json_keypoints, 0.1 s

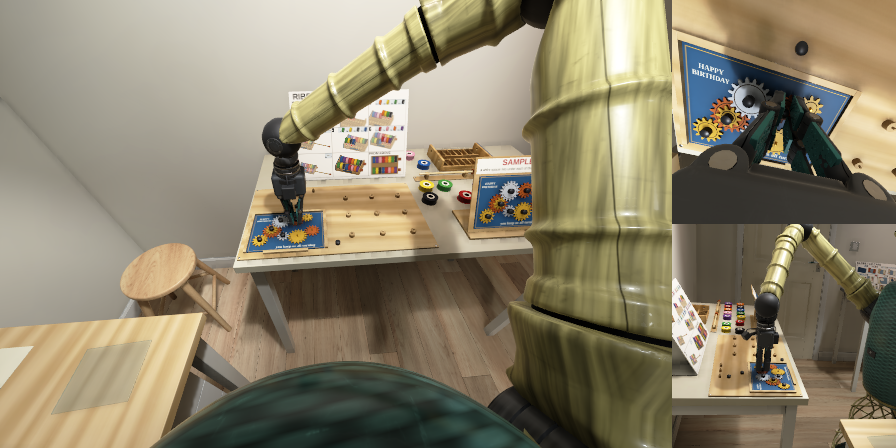R 649 9 840, 0 0 -100, -10 -100 1, 10. Camera 130 -15 1300, 70 -13 -70, -19 -98 0
{"arm": {"points": [649.9, 9.1, 960.2, 650.9, 23.6, 840.1, 647.9, -6.5, 840.2]}}

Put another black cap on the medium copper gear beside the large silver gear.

{"arm": {"points": [650.1, 9.0, 958.7, 651.6, 28.2, 838.6, 647.6, -11.8, 838.8]}}
